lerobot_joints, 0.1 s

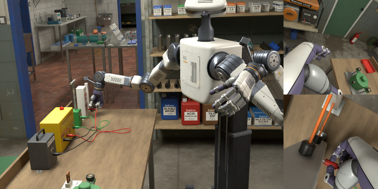R joints 13 48 30 56 46 -87 87, 452 -684 48, 59 51 -62, -32 -56 -77, 0, tips 17 36 105, 18 57 108, 6 45 63, -10 43 56, -22 42 51. L joints -33 48 90 136 79 -87 85, 326 492 426, 73 -44 -52, -46 -88 11, 96, tips 15 12 123, 21 -106 124, 4 -106 125, -13 -107 122, -28 -104 102. Torso joints 788. Base. Camera 949 1423 782, -36 -89 -29, -92 38 -4
{"right_j1.pos": 12.9, "right_j2.pos": 48.2, "right_j3.pos": 30.2, "right_j4.pos": 56.5, "right_j5.pos": 45.7, "right_j6.pos": -87.1, "right_j7.pos": 86.7, "right_grip.pos": 0, "right_thumb_x.pos": 17.5, "right_thumb_y.pos": 36.1, "right_thumb_z.pos": 105.4, "right_index_x.pos": 18.4, "right_index_y.pos": 57.3, "right_index_z.pos": 107.6, "right_middle_x.pos": 6.2, "right_middle_y.pos": 45.3, "right_middle_z.pos": 62.6, "right_ring_x.pos": -10.2, "right_ring_y.pos": 43.3, "right_ring_z.pos": 56.1, "right_little_x.pos": -21.9, "right_little_y.pos": 41.9, "right_little_z.pos": 50.9, "left_j1.pos": -32.7, "left_j2.pos": 47.7, "left_j3.pos": 89.6, "left_j4.pos": 136.2, "left_j5.pos": 79.3, "left_j6.pos": -87.2, "left_j7.pos": 85.1, "left_grip.pos": 100, "left_thumb_x.pos": 15.0, "left_thumb_y.pos": 12.0, "left_thumb_z.pos": 123.1, "left_index_x.pos": 21.1, "left_index_y.pos": -105.6, "left_index_z.pos": 124.2, "left_middle_x.pos": 4.0, "left_middle_y.pos": -106.2, "left_middle_z.pos": 125.3, "left_ring_x.pos": -12.6, "left_ring_y.pos": -106.9, "left_ring_z.pos": 121.5, "left_little_x.pos": -28.2, "left_little_y.pos": -104.4, "left_little_z.pos": 102.2, "t1.pos": 788.0, "forward.pos": 0.0, "left.pos": 0.0, "turn_left.pos": 0.0}

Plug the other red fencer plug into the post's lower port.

{"right_j1.pos": 13.7, "right_j2.pos": 48.3, "right_j3.pos": 29.6, "right_j4.pos": 55.9, "right_j5.pos": 45.5, "right_j6.pos": -86.8, "right_j7.pos": 86.6, "right_grip.pos": 0, "right_thumb_x.pos": 21.5, "right_thumb_y.pos": 62.9, "right_thumb_z.pos": 85.5, "right_index_x.pos": 25.5, "right_index_y.pos": 30.2, "right_index_z.pos": 84.6, "right_middle_x.pos": 6.2, "right_middle_y.pos": 44.5, "right_middle_z.pos": 63.2, "right_ring_x.pos": -10.2, "right_ring_y.pos": 43.7, "right_ring_z.pos": 56.0, "right_little_x.pos": -21.5, "right_little_y.pos": 41.9, "right_little_z.pos": 51.0, "left_j1.pos": -32.7, "left_j2.pos": 47.8, "left_j3.pos": 89.4, "left_j4.pos": 136.2, "left_j5.pos": 79.2, "left_j6.pos": -87.1, "left_j7.pos": 85.2, "left_grip.pos": 100, "left_thumb_x.pos": 15.0, "left_thumb_y.pos": 12.0, "left_thumb_z.pos": 123.1, "left_index_x.pos": 21.1, "left_index_y.pos": -105.6, "left_index_z.pos": 124.2, "left_middle_x.pos": 4.0, "left_middle_y.pos": -106.2, "left_middle_z.pos": 125.3, "left_ring_x.pos": -12.6, "left_ring_y.pos": -106.9, "left_ring_z.pos": 121.5, "left_little_x.pos": -28.2, "left_little_y.pos": -104.4, "left_little_z.pos": 102.2, "t1.pos": 788.0, "forward.pos": 0.0, "left.pos": 0.0, "turn_left.pos": 0.0}
